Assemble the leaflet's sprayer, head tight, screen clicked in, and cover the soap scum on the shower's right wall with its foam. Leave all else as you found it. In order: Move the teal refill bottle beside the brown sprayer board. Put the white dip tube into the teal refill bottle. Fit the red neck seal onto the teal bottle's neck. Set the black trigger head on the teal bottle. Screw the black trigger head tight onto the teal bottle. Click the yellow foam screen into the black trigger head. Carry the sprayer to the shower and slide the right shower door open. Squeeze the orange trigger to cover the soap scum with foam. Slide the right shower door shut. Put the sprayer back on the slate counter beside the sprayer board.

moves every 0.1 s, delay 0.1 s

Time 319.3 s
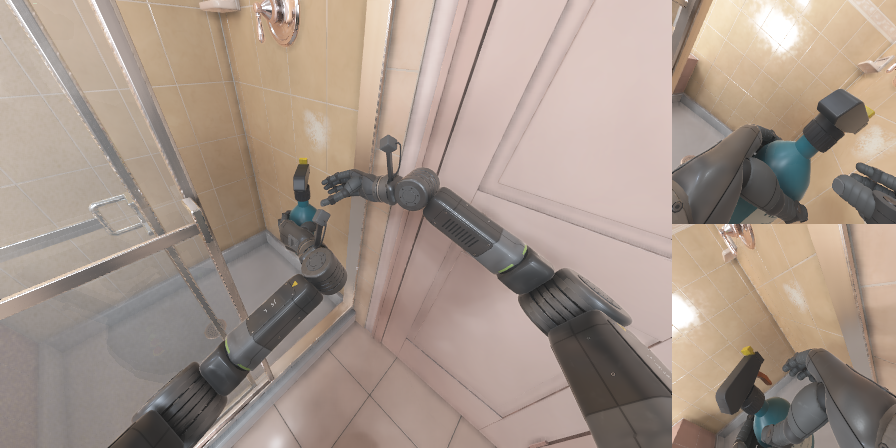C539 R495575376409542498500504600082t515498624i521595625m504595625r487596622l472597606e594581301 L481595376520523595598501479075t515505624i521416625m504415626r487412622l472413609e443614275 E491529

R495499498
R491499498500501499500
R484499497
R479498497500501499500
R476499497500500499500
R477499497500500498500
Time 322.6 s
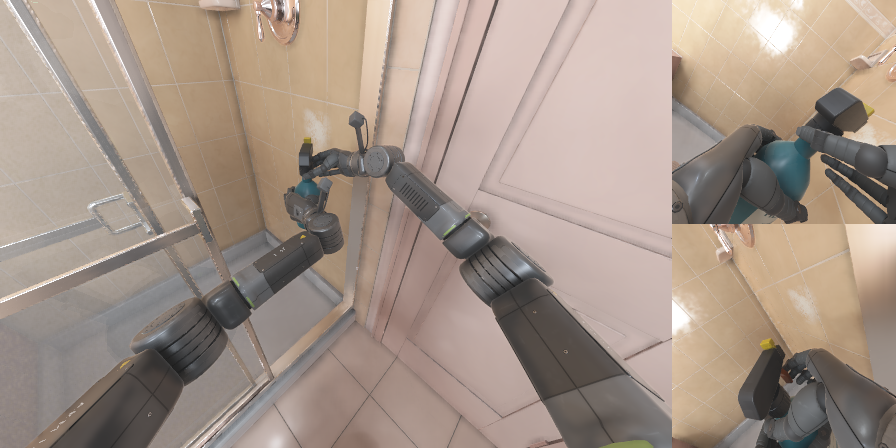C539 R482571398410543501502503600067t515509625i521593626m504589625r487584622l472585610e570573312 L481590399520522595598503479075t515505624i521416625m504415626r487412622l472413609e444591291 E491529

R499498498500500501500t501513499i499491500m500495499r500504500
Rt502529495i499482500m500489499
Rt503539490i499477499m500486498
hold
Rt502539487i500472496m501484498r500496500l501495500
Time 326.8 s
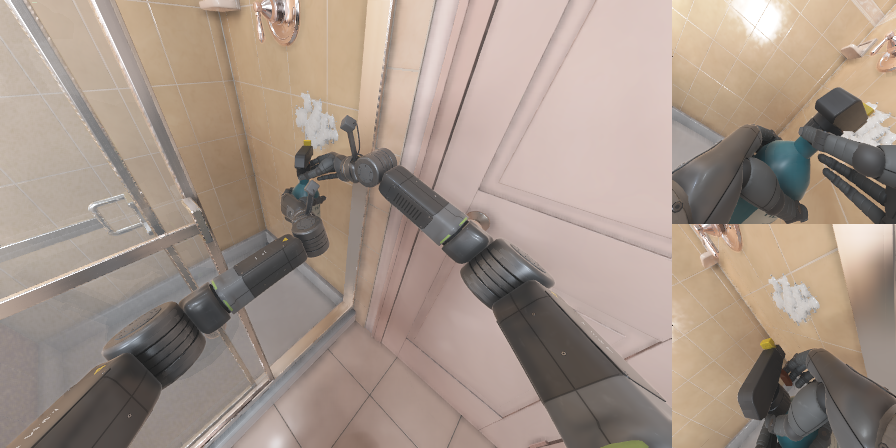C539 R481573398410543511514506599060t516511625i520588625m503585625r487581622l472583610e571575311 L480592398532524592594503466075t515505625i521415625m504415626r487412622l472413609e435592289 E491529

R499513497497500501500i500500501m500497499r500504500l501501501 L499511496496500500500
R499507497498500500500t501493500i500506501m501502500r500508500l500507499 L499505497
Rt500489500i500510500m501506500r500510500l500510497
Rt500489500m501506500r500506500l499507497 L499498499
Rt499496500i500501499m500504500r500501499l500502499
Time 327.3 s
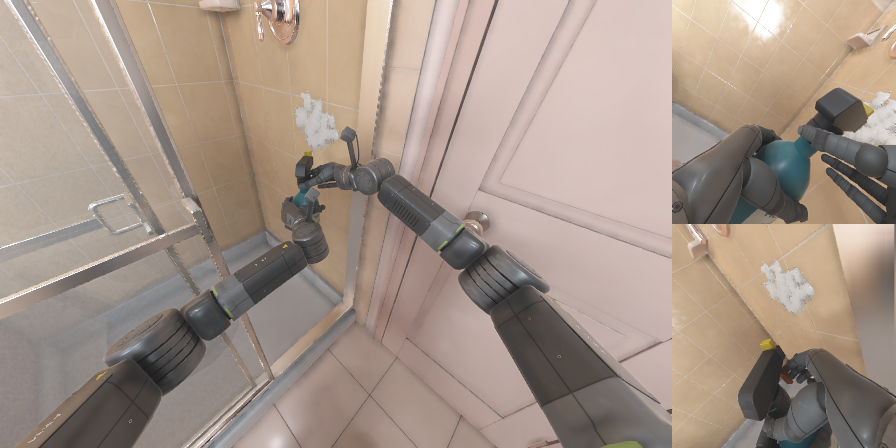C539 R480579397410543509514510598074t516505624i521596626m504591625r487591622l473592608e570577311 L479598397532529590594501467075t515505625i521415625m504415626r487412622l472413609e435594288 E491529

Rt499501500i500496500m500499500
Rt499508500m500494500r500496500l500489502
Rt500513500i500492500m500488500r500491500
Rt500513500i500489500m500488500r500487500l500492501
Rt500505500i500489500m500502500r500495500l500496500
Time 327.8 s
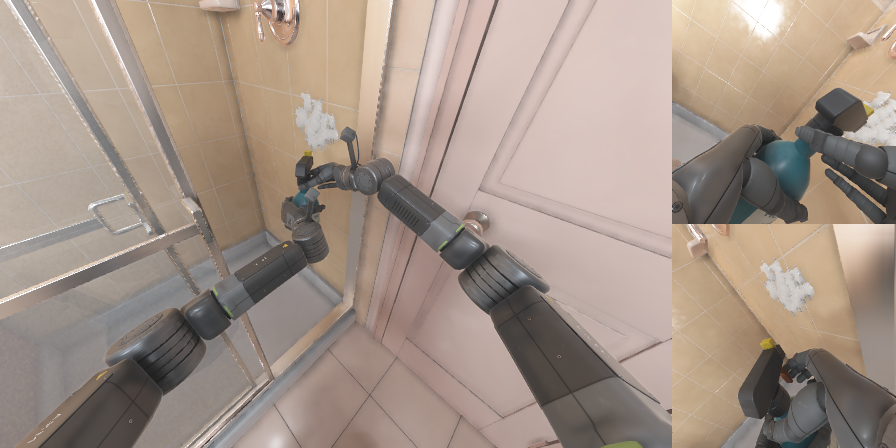C539 R481579397410543508514511598069t515507624i521593626m504590625r487588622l472585609e570577311 L479598397532529590594501467075t515505625i521415625m504415626r487412622l472413609e435594288 E491529

Rt500506500i500498500m500498500r500501500l500503500
Rt501524497i500491500m500493499
Rt503539491i500481499m500487498
Rt504542488i500476499m500485498
Rt503541486i500473496m500484497r500499500l500499500
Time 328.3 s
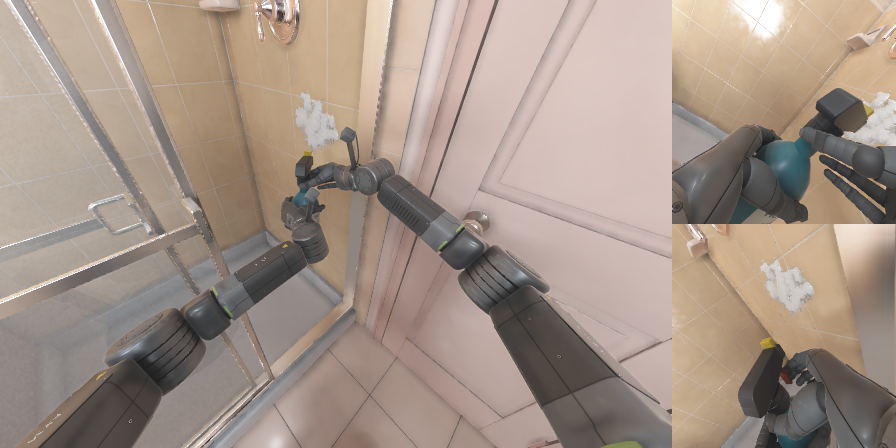C539 R480579397410543508514511598057t516516624i520589625m504586625r487584621l472586609e570577311 L479598397532529590594502467075t515504625i521415625m504415626r487412622l472413609e435594288 E491529

Rt501538487i500472496m500487498r500494500l500494500
R501497500501501500500t500532490i501478497m500490498l500494500 Lt497463501i499525497r501504499
Rt499526493i501482498m500493499e500496501
Rt498518496i501487499m501496499
Rt497512498i501490500m501497500
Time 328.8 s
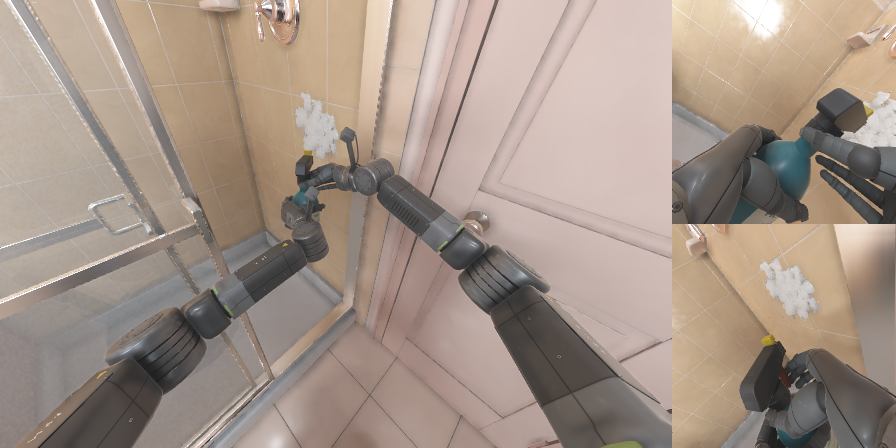C539 R480580397410543508514512598049t517519624i520586625m504580625r487579621l472580609e571577311 L479598397532529590594501466075t516505625i521415625m504415626r487412622l472413609e435594288 E491529

Rt497509499i501493500m500499500 Lr501505500
Rt497509499i501494500
R501498499501499500500t499507499i500495500m500497499 L500498498500498501500
R502498499501496500500t501503500i500499500m500497500 L502497498500495500500
R504497500501493500500t501502500i499500500m500498500r500501500l500501500 L505497499500493500500e516493505
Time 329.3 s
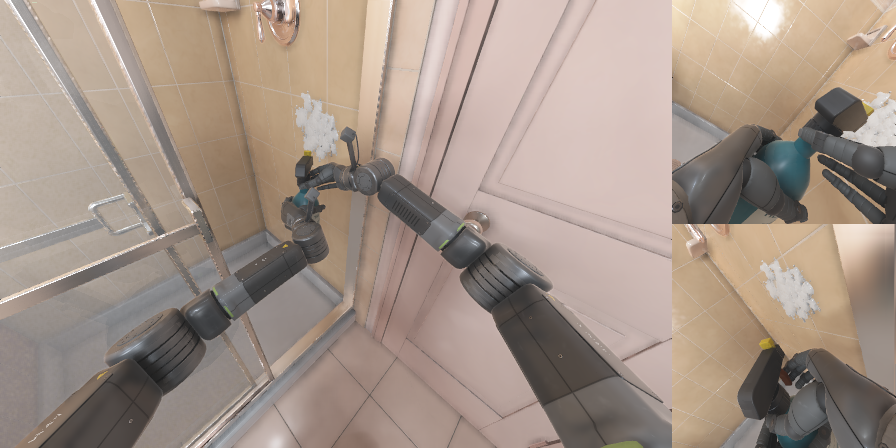C539 R481579397410543508514511598059t514512625i521587625m504585626r487578621l472580609e571576311 L479598397531529591594502467075t515505625i521415625m504415626r487412622l472413609e436594288 E491529

R504497500502492500500t501502500i499500500m500498500r500502500l500502500 L506496499500492500500e519490507
R503498499501493500500i500501500m500498499r500503500l500503500 L504496499500493500500e516491505
Rt501501499i500501500m500498499r500504500l500503500 Le510494503
R499498497t501493499i500507500m501503499r500510500l501507500
Rt501488500i501510500m501506500r500511500l501509499
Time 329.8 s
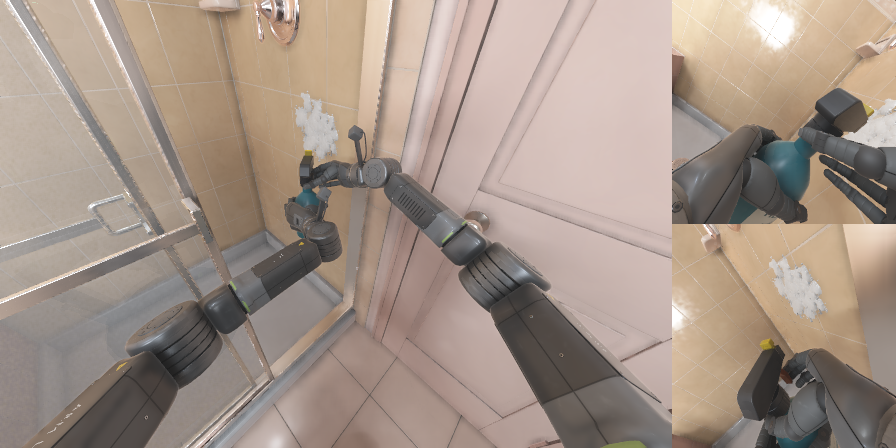C539 R482579398409542499503510599065t515510624i520591625m504589625r487581621l472583609e570576311 L481598397521528594597502478075t514505624i521416625m504415626r487412622l472413609e442592290 E491529

Rt500491500i501507500m500506500
Rt499497500i501500500m500503500l500504499
Rt499504500m500498500r500497500l500496501
Rt500510500i500493500m500491500r500491500l500492501
Rt500513500i500489500m500488500r500488500l500492501
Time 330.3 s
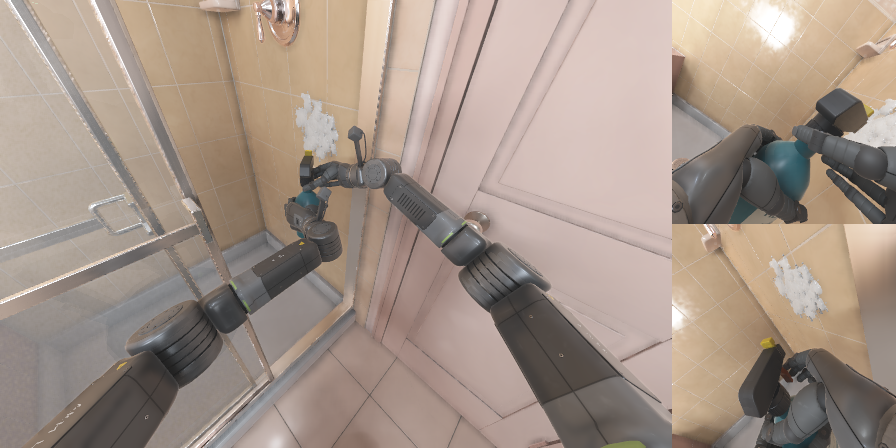C539 R482579397409542499503510599080t515501624i521597626m504595625r487591621l473591608e570576311 L481598397521528594597502478075t514505624i521415625m504415626r487412622l472413609e442591290 E491529

Rt500511500i500489500m500497500r500495500l499500499
R499498498t500504500i500489500m500502500r500495500l499504498
Rt501513499i500495500m500496499r500503500l499506498
Rt502530495i499486500m500490499l499505498 L499498499
Rt504544487i499477498m500486498
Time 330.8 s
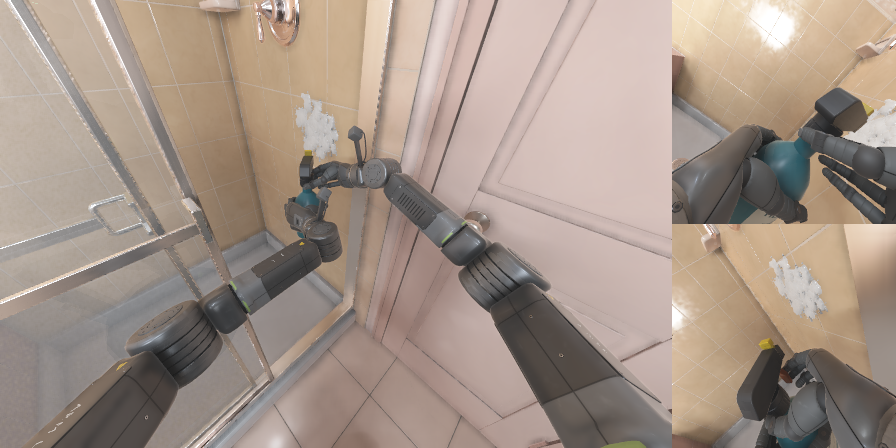C539 R482579398409542499503510599062t515512624i521589625m504589625r487582622l474583611e570576311 L481598397521528594597502478075t514505624i521415625m504415626r487412622l472413609e442592290 E491529

R499497498501500500500i499476498
Rt502541486i500472496m500487498r500497500l499500498
Rt500534489r500494500l499498498
Rt499528492i501480498m500492499
Rt498522495i502484499m501495500
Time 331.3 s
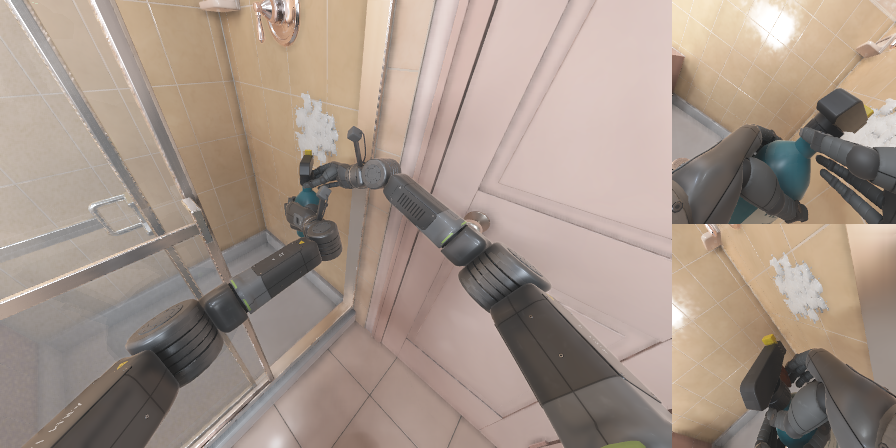C539 R482579397410543498503510599048t517520624i519586625m504581625r487580622l473581609e570576311 L481598398521528594597502478075t515505625i521415625m504415626r487412622l472413609e443591290 E491529

Rt498514498i501490500m501498500
R500496497t499506499i500496500m500499500r500501500 L500498494
R500496492t501502499i499500500m500499499 L499497490
R500495484502500500500t501503499i499500500m500498499r500503500l500502500 L499496483501499500500
R500494476502499500500t501504499i499500500m500497499r500503500l500503500 L499494477
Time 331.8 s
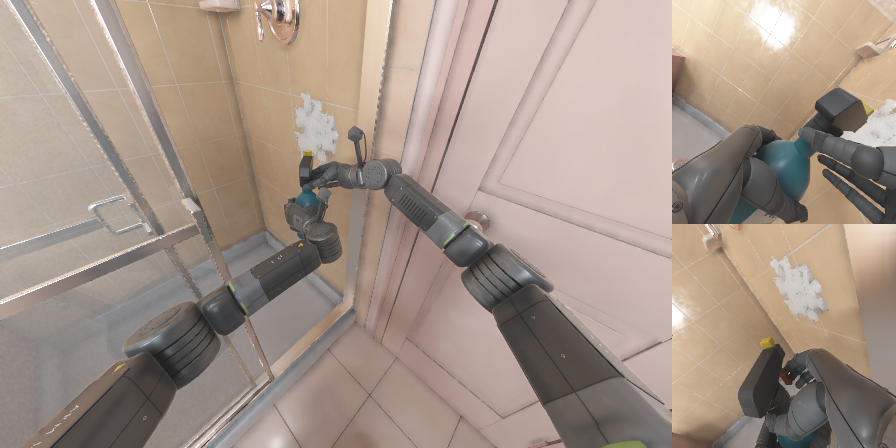C539 R482579395409542499503509600060t515513624i519589625m503587625r487579622l473581609e571576311 L481597395521528594597502478075t515505624i521416625m504415626r487412622l472413609e441592290 E491529

R502493469502499500500t501504500i499500500m500497499r500503500l500503500 L500493471502499500500
R504492464502499500500t502501500i500503500m500499500r500505500l500505500e527504491 L500492466502499500500e485510494
R510492465502499500500t501490500i501509500m501504500r500510500l501506500 L499492467502499500500e486508495
R516493470502499500500t501483500i502515499m501511500r500514500l501509498 L498493472502499500500e490506495
R523496478t499485500i502509500m501511500r500510500 L499495481e494504496
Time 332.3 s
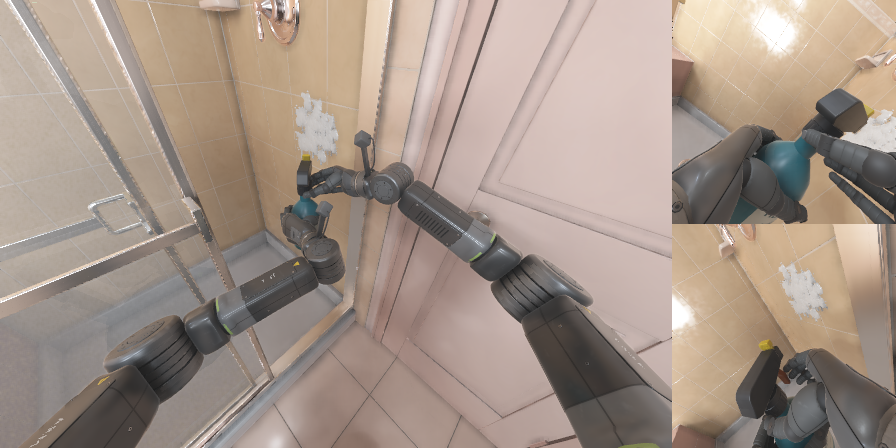C539 R485575380409542499502505600074t516506624i520598625m504592625r487589622l473589609e584578307 L481595380519525595598503479075t514505624i521416625m504415626r487412622l472413609e434597287 E491529

R526497485t499494500i501501500m500504500l499506498 L500495487e497502498
R525498492500499499500t499501500i500496501m500497500l499503499 L499499489e496504498
R521497496501499499500i500497500l499502499 L498502487500502499500e493505496
R520492495505499497500i500500499m500498500 L498507480501504499500e485509491
R522486491510499495500i500500499 L496511471501507500500e478513486
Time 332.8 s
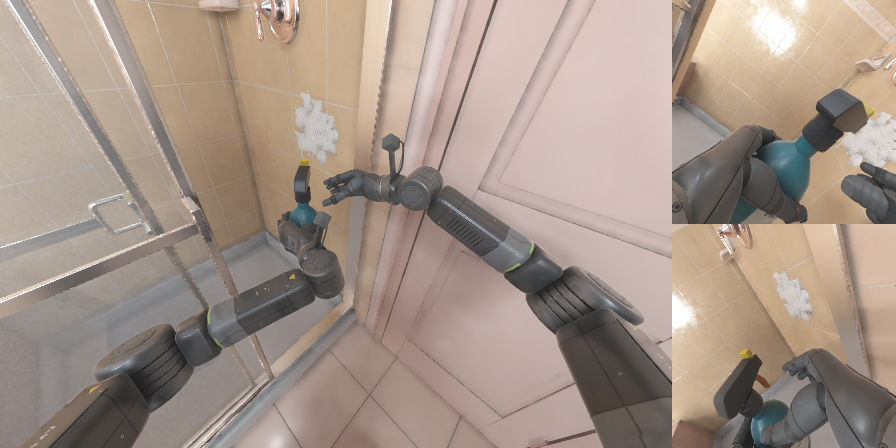C539 R497575375410543499501504600084t515497624i521596627m504597625r487597622l472596606e596579301 L481595373521524595597503478075t514505624i521416625m504415626r487412622l472413609e431600284 E491529

R520482487513499494500i500501498l500501500 L496517461501509500500e474522477
R516481486514500493500 L495520455501510500500t500462502r500505500e475533464
R513480486515500492500 L495522452501511499500e479541453
R513481486515500492500 L494522452501511499500e479536450
R512484487512499494500 L495522452501511500500e477527451
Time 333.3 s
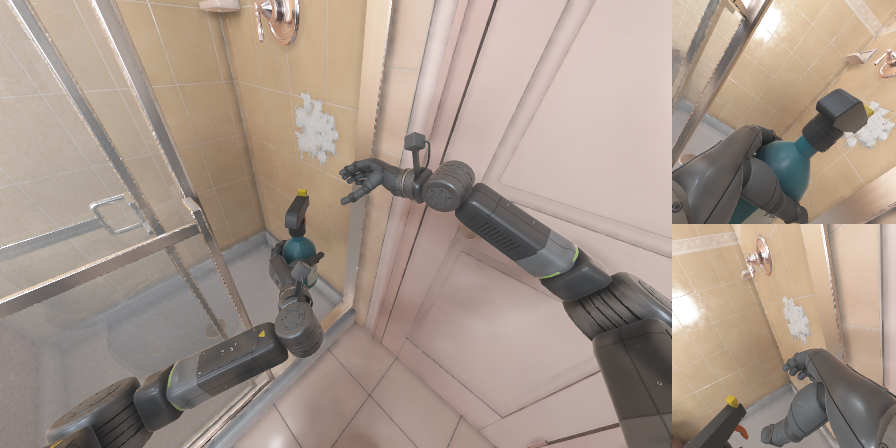C539 R507566370416553511499479598084t515497624i521596625m504596625r487597622l472598606e605575295 L480606352537522590592503462077t514507624i521416625m504415626r487412622l472413609e419613270 E491529

R509487490509499495500 L495521453501511500500t500461502e476520453
R505492494506500497500 L495523453501511500500e473513454
L495522453501511499500e474510451
L495522453501511499500e474505450
L495522454501510499500e478502448
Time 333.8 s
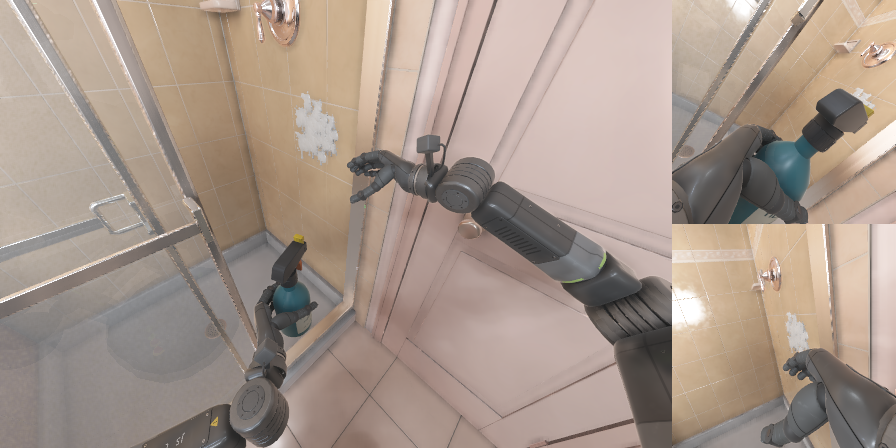C539 R511562367419556517498468595084t515497624i521597625m504596625r487597622l472597606e610573292 L478618328554520582583503444076t514507624i521416625m504415626r487412622l472413609e406623244 E491529

L496520458501510500500e479497455
L497517463501509500500e481493466
L498511474500506500500e485493481
L498506484500503500500
L499502492500502500500
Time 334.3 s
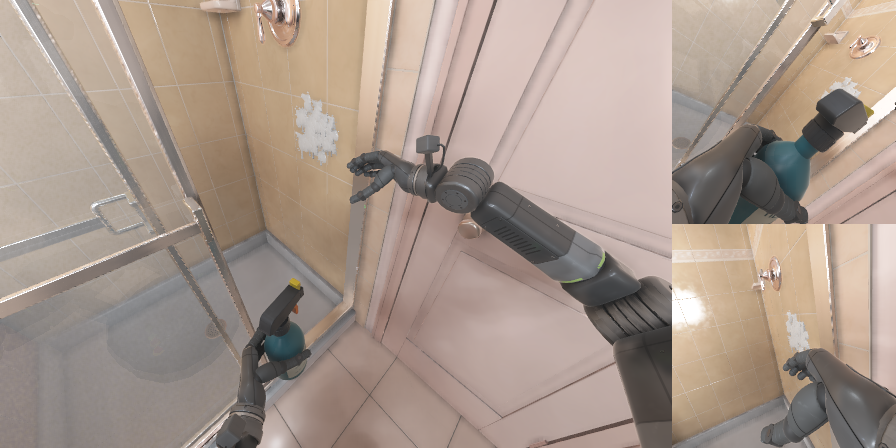C539 R511562367419556517498468595084t515497624i521597625m504596625r487597622l472597606e610573293 L477628310565519573574504433076t514507624i521416625m504415626r487412622l472413609e396622224 E491529

hold
hold
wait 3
L500499500
L500499501
hold
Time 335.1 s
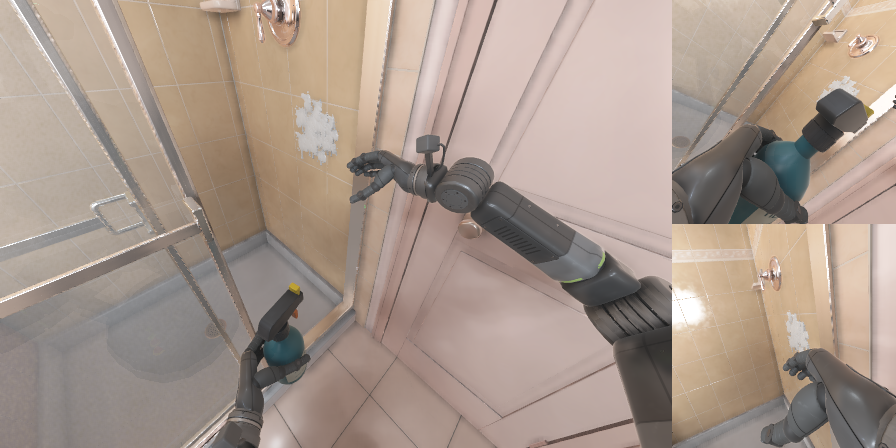C539 R511562367419556517498468595084t515497624i521597625m504596625r487597622l472597606e610573293 L477629309566519572573504432076t514507624i521416625m504415626r487412622l472413609e395621223 E491529

hold
hold
R496498495501500499500t500505500i500494500m500495500r500495500l500496502
R490497490503500498500t500511500i500488500m500490500r500490500l501491503 Lt501462502
R481497481506500497500t500512500i500487500m500488500r500488500l501489503
R472497474508499496500t500512500i500487500m500488500r500488500l500490501
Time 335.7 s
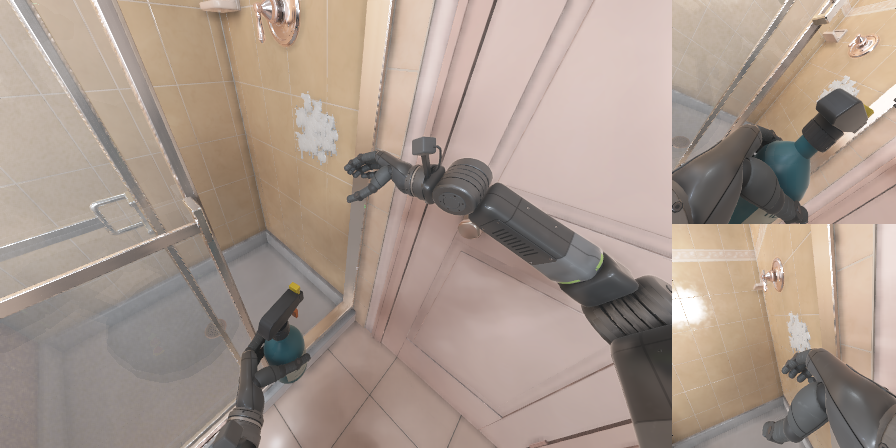C539 R509562365420557518497466594068t515505624i521587625m504589625r487589622l473590609e609573293 L477629309566519572573504432076t515506624i521416625m504415626r487412622l472413609e395621223 E491529

R465496467510499494500t500511500i500495500m500488500r500489500l500493500
R460495463512500494500t500503500i500495500m500495500r500495500l500496500
R458495460513500494500t500502500i500496500m500496500r500496500l500495500
R458495460513500494500t500498500i501500500m500499500e468506519
R457495459513500493500t500509499i500497500m500497499
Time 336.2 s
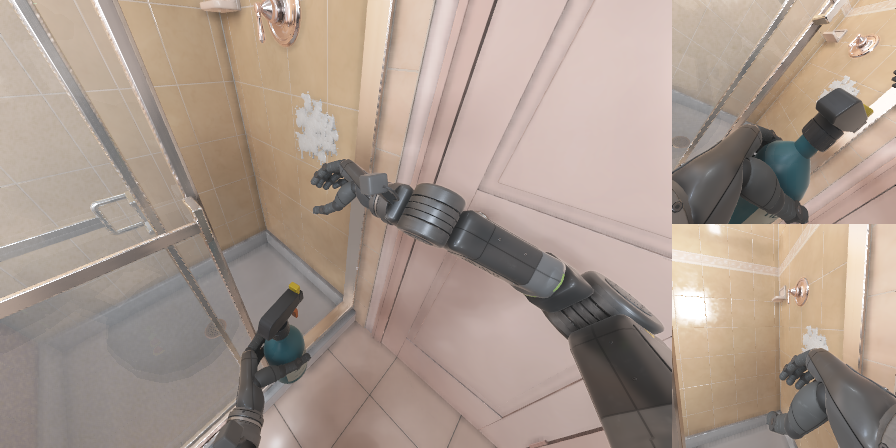C539 R490561348426560530492448585046t515515624i521577625m504576625r487577622l473579609e600579299 L477629309566519572573504432076t515506624i521416625m504415626r487412622l472413609e395621223 E491529

R458495460513500493500t500502500i500498500m500499500
R458495460513499493500t500506500i500496500m500498500
R458496460513499493500t500499500i501500500m500501500e450497518
R458496460513500493500i500501500m500501500e446493516
R459496461512500494500e444491513
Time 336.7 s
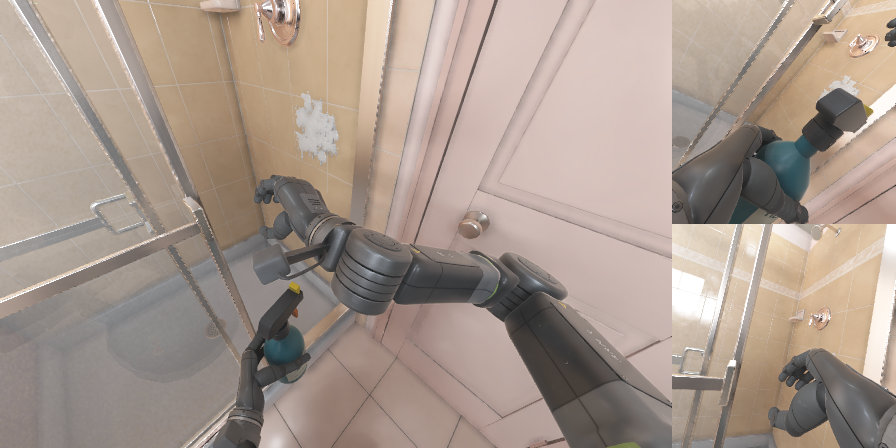C539 R468559328433560544485431571040t515520624i521575625m504575625r487576622l473578609e577580309 L477629309566519572573504432076t515506624i521416625m504415626r487412622l472413609e395622223 E491529

R458496460512499494500e441490509
R458496460513500493500e440488505
R459496460513500493500e439485500
R459496460513500493500e441480496
R459497461512499493500e445465494
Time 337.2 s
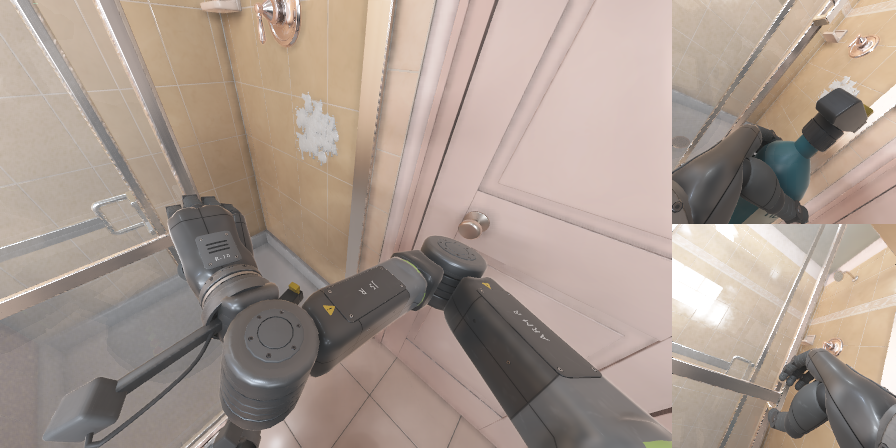C539 R447557308440556557476419554042t515519624i521575625m504576625r487576622l473578609e547574313 L477629309566519572573504432076t515506624i521416625m504415626r487412622l472413609e395621223 E491529

R460497464512499494500e449453491
R463503478510500495500e460465489
R466509492507500497500e471487489
R473512506504500498500e485507493
R481513513
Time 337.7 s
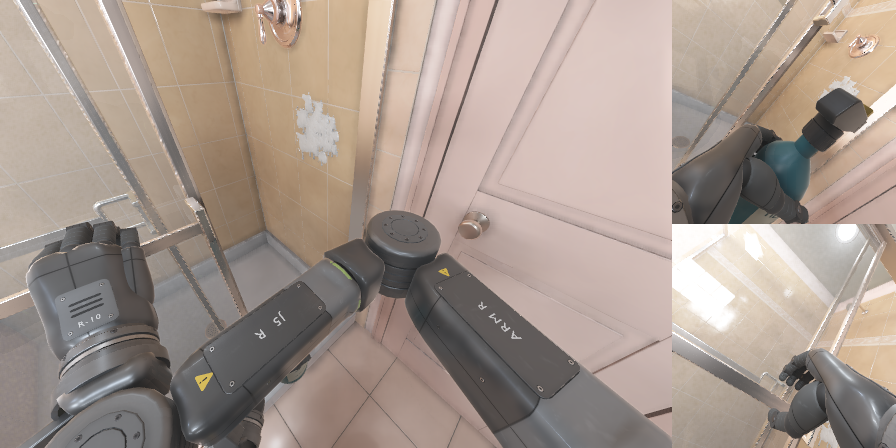C539 R427559298444550566468414539042t515519624i521575625m504576625r487576622l473578609e524559309 L477629309566519572573504432076t515506624i521416625m504415626r487412622l472413609e396622223 E491529

R488510513
R493507509
R497502504
R500500501
hold
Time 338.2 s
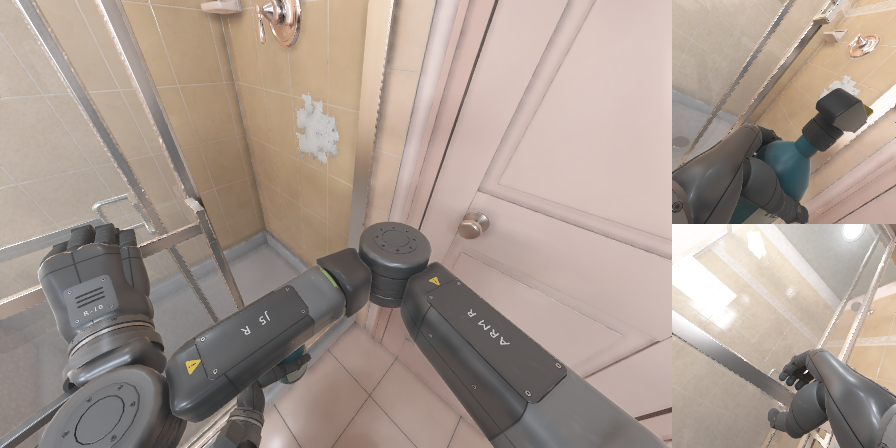C539 R422564303445550567468414539042t515519624i521575625m504576625r487576622l473578609e522563308 L477629309566519572573504432076t515506624i521416625m504415626r487412622l472413609e396622223 E491529

Lt499462502
hold
hold
R502498499
hold
hold
R502499499
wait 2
Rt500504500i500495500m500495500r500495500l500495500
hold
Rt500504500i500495500m500495500r500495500l500495500
Rt500504500i500495500m500495500r500495500l500495500
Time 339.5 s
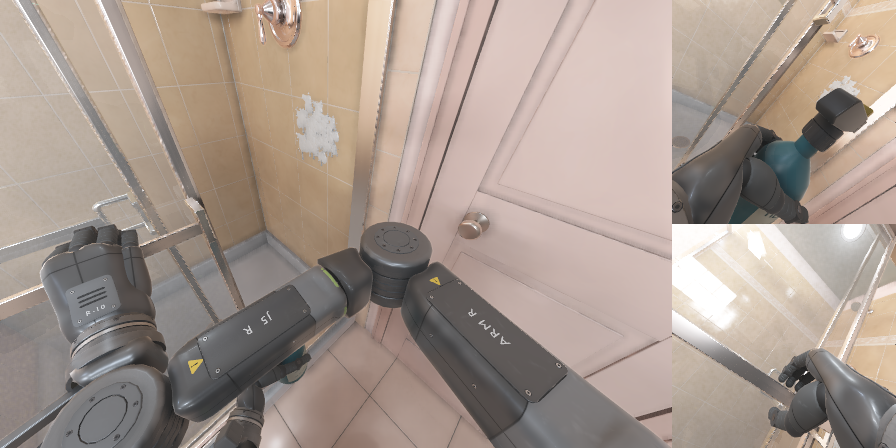C539 R422564303445550566468414539035t515521624i521572625m504572625r487572622l472574609e522563308 L477629309566519572573504432076t515506624i521416625m504415626r487412622l472413609e395622223 E491529

Ri500495500m500495500r500495500l500495500
Rt500503500i500495500m500495500r500495500l500495500
Rt500504500i500495500m499500500r500499500l500495500
Ri501500500m500501500l500495500
Rt499504500i500501500l500495500
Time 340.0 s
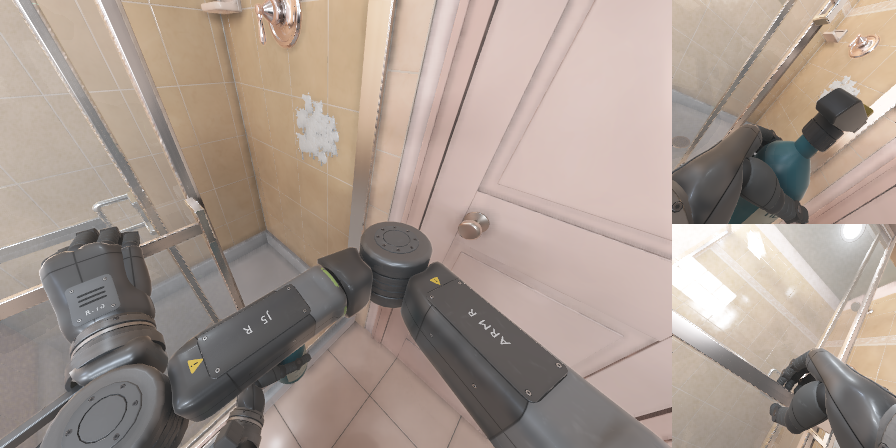C539 R422564303445550566468414539025t516526624i521566626m504567626r487567622l472566609e522563308 L477629309566519572573504432076t515506624i521416625m504415626r487412622l472413609e395622223 E491529

Rt499504500l500495500
Rt500504500l500495500
Rt500504500l500495500
Rt500504500l500495500
Rt501507498i500494499m500497499r501498499l500505500
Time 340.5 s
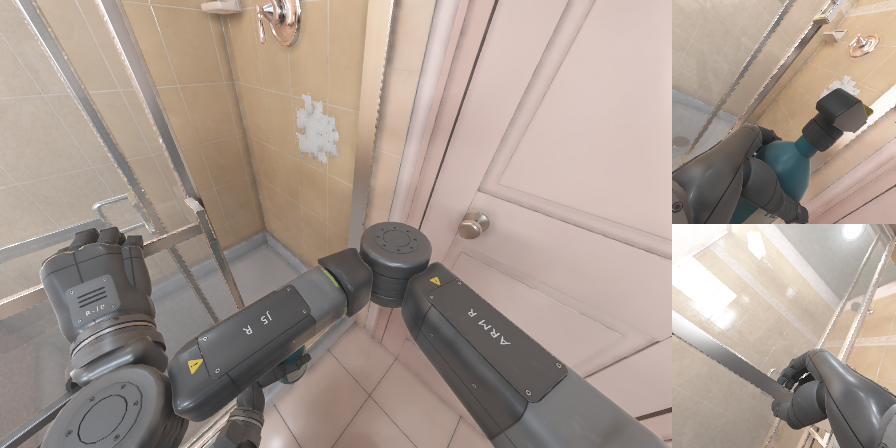C539 R422564303445550566468414539021t515531624i521567626m504569626r487568622l472558609e522563308 L477629309566519572573504432076t515506624i521416625m504415626r487412622l472413609e395622223 E491529

Rt503522491i499486495m500492497r501495499
Rt505535482i499478492m500488495r501494498
Rt505537480i499477491m500488495r500493498
Rm500487495
Rt505534482i499477491
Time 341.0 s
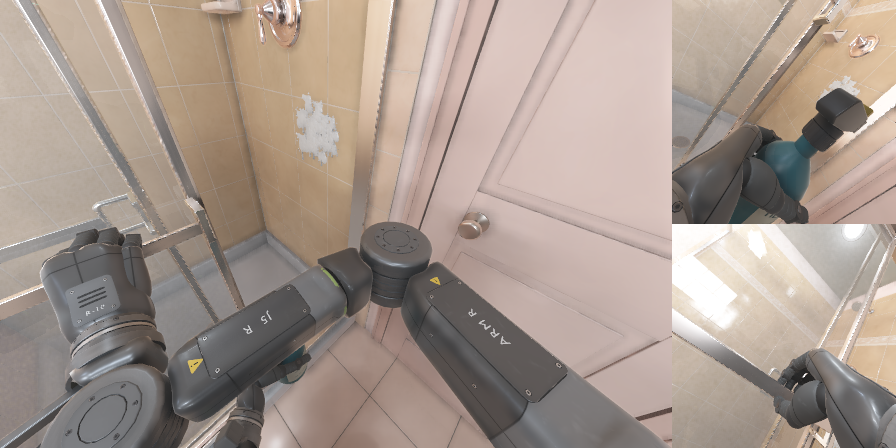C539 R422564303445551566467414539014t515537623i521565625m504567625r488567622l472563609e522563308 L477629309566519572573504432076t515506624i521416625m504415626r487412622l472413609e396622223 E491529

Rr501493498
Rt506533482
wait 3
R504498501
R507498505
R515498512
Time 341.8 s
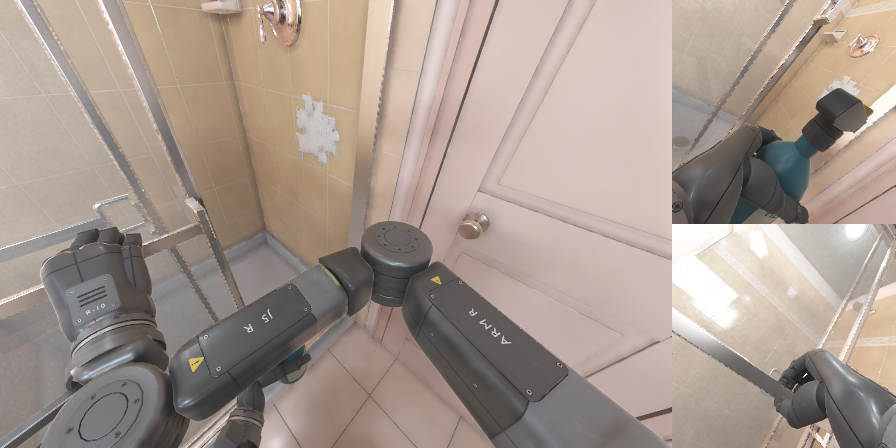C539 R423564303445551566466414539013t515537623i519564625m503567625r488567621l472563609e523563308 L478629309566519572573504432076t515506624i521416625m504415626r487412622l472413609e396622223 E491529

R525498523
R536498535500502502500t504534481m501488496r500495499e541499515
R547498546e551498515
R552498552e555499512
R551498552e557500508
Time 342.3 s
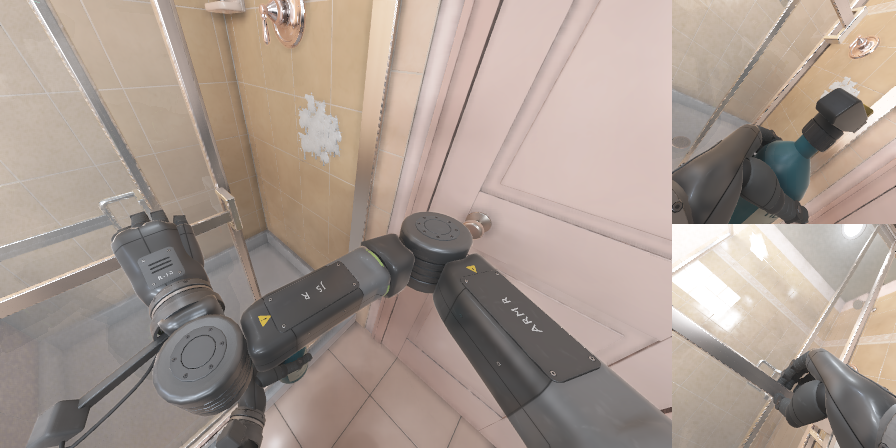C538 R435564314443551565465414537011t517540622i520565626m505567625r488566621l472563609e539562314 L479629310566519572573504432076t515506624i521416625m504415626r487412622l472413609e398622224 E491529

R548498548e555500504
R545498545e553499500
R543498543e552500497
R544498544e551500494
R546498547e549500491
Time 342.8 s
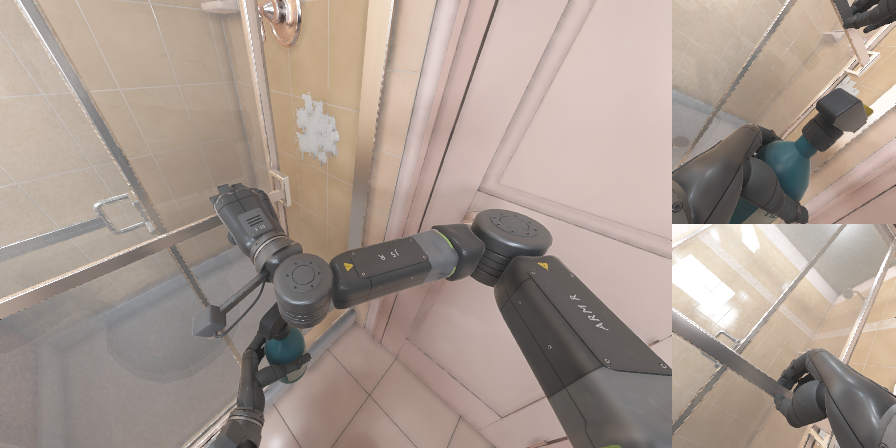C538 R454564335443551565465414538011t516540622i520565626m505567625r488566622l472563609e566561315 L478629309566519572573504432076t515506624i521416625m504415626r487412622l472413609e396622224 E491529

R549498549e547500488
R550498551e544501486
R550499551e540502485
R549499550e535502485
R547498549e530503486
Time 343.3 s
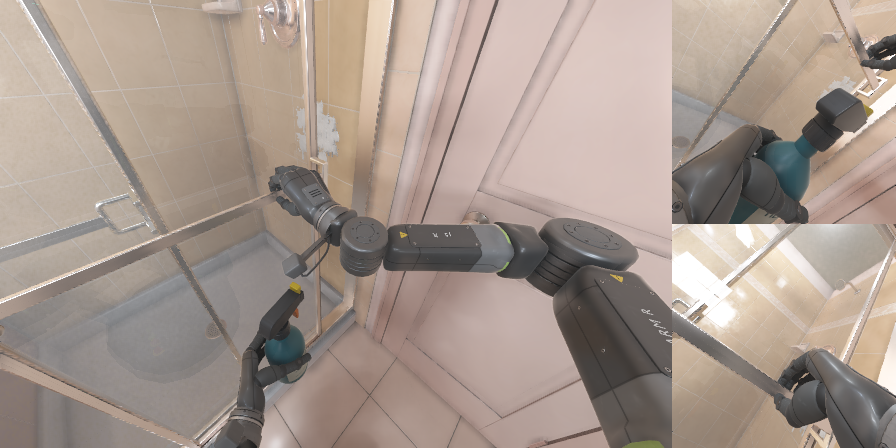C538 R474564355443551565465414538011t516540622i520565625m505566625r488566621l472563609e588561310 L478629309566519572573504432076t515506624i521416625m504415626r487412622l472413609e396622224 E491529

R547498548e527504486
R547498549e523505487
R547498549e519505488
R547499548e515507490
R543499545e511508492
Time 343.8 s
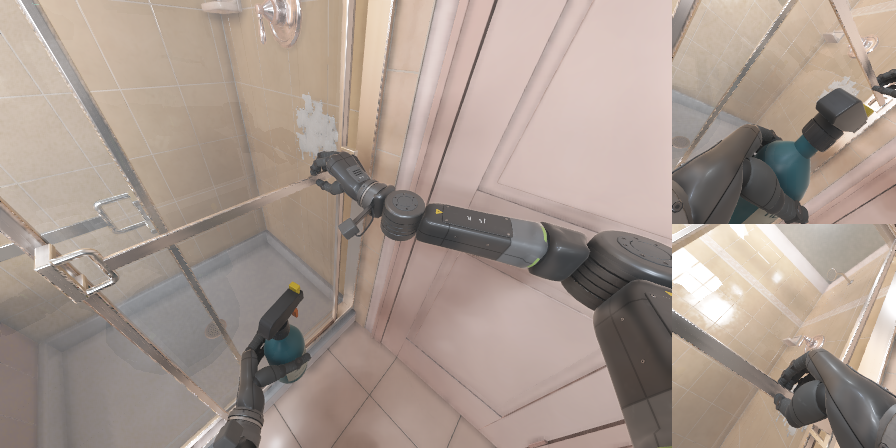C538 R493564375443552564465414538011t516539622i520564625m505566625r488566621l472563609e600561304 L477628309566519572573504432076t515506624i521416625m504415626r487412622l472413609e395622224 E491529

R537499539
R530499532
R525499526
R520498521
R517498518
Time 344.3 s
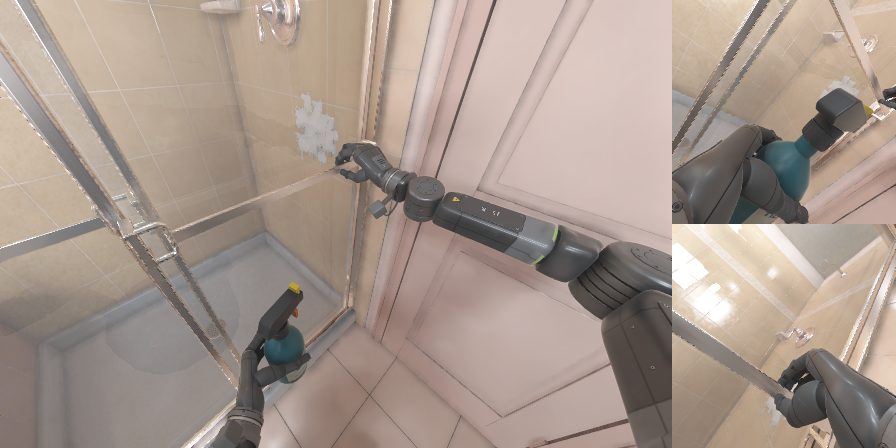C539 R506564388444551565465414538011t515539622i520564625m505566625r488566621l472563609e603564301 L477629309566519572573504432076t515506624i521416625m504415626r487412622l472413609e395622224 E491529

R514499515
hold
hold
Lt498462502m502514497r502505500l502507501
hold
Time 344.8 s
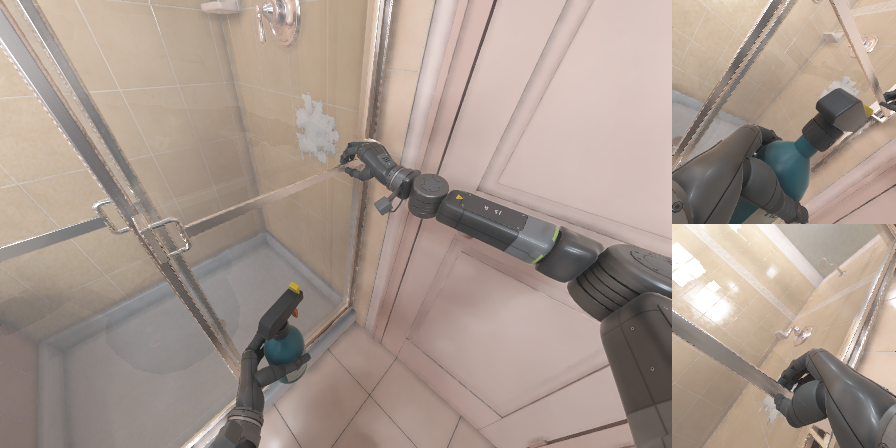C539 R508564390444551565466414538011t515539622i520564625m505566625r488566621l472563609e604565301 L477629309566519572573504432076t515506624i521416625m504415626r487412622l472413609e395622224 E491529

Rt502517493i500488497m500494498r500497499
Rt501500500i500499500m500499500r500499500
Rt500499500i500501500m500501500r500501500l500501500
Rt499500500i499502500m500502500r500502500l500502500
R503500505t496500499i499502499m500503499r500503500l500503500
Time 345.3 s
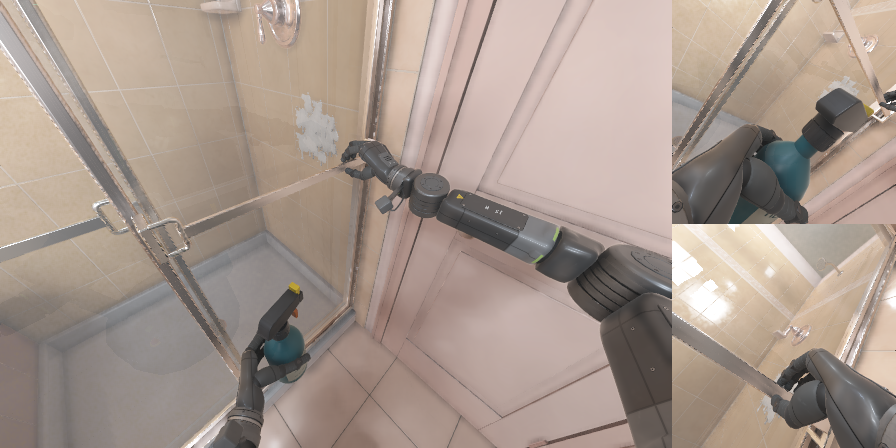C539 R509563391444551565467414538016t520536623i520566626m505567626r488566621l472563609e603565300 L477629309566519572573504432077t514507624i521416625m504415626r488412622l472413609e395622224 E491529

Rt495499500i500502500m500503500r500504500l500504500
Rt494488501i501507500m500508500r500508500l500511500
Rt494478501i501512500m500512500r500513500l500513500
Rt494474501m499510500r500510500l501512500
Rt499487501m499504500r500504500
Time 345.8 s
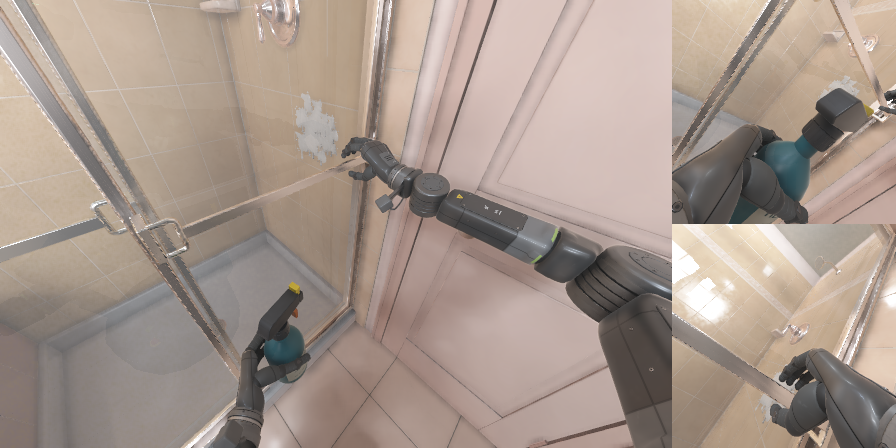C539 R510564392444551566468414539042t514520624i520576626m505579625r488578622l472577609e603566300 L477629309566519572573504432077t514507624i521416625m504415626r488412622l472413609e395621223 E491529

Rt501498501m500499500 Lr500504500l504507501
hold
Rt501503500m500499500
Ri501500500
R501497497t501501500
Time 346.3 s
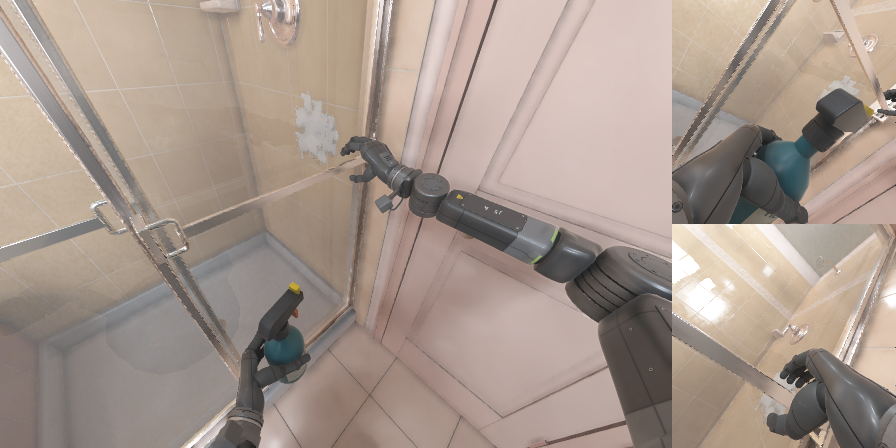C539 R510563392444550566468414539050t514514624i520579625m504579625r488580622l473581609e603566300 L477629309566519572573504432076t514507624i521416625m504415626r487412622l472413609e395622223 E491529

R504495493
R510491486500501500500 Lt500462502l503507501
R516489477499502500500
R520492467498504501500 L501495499
R522502459495507502500e529486473 L503491499
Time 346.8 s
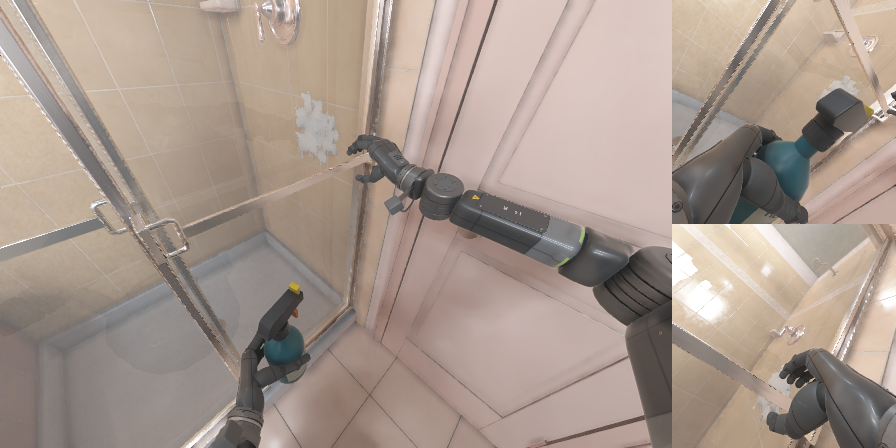C539 R515560385446551567469414540050t515514625i521579625m504579625r488580622l473581609e608562296 L477629309566519572573504432076t514506624i521416625m504415626r487412622l472413609e395621223 E491529

R521513455493511503500e526491473 L506484501500501500500
R520520454492514504500e523497474 L510475504
R518525454491514504500 L514465506500502500500
R518524455490514503500 L518458507500503500500e512505526
R517524457491514503500 L521453507500503500500e516505532
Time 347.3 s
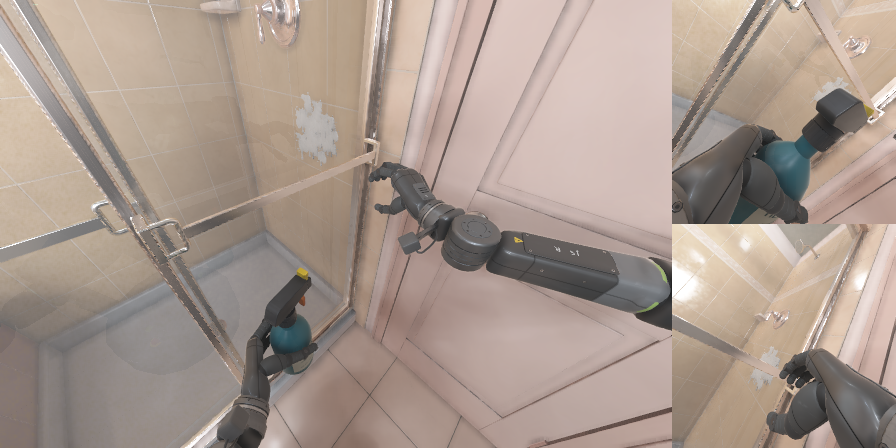C539 R526569363457557570484419556050t515514625i521579625m504579625r488580622l473581609e621560283 L482617311568519571572504430076t514506624i521416625m504415626r487412622l472413609e397623228 E491529

R515521462492512503500 L521451507500503500500e520504536
R512516470494509502500 L521451507500503500500e524502538
R508511480496506501500 L520453507500504501500e526500541
R503506488497504501500 L519455507e527498541
L516461506501503500500e525495536
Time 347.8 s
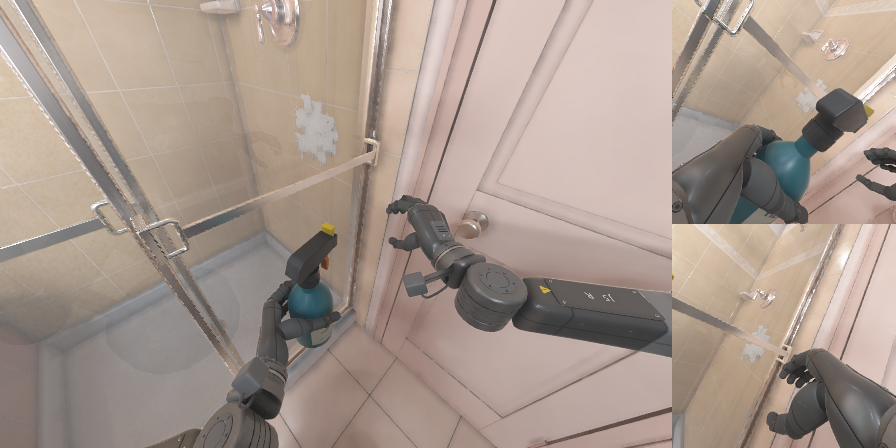C539 R533579348467563570498425566050t515514625i521579625m504579625r488580622l473581609e625561276 L493593315572520567567504426076t514506624i521416625m504415626r487412622l472413609e408624246 E491529

R499498498 L512470504e520494527
L507479502e514495518
L503488500e508497510
L501494499500501500500
hold
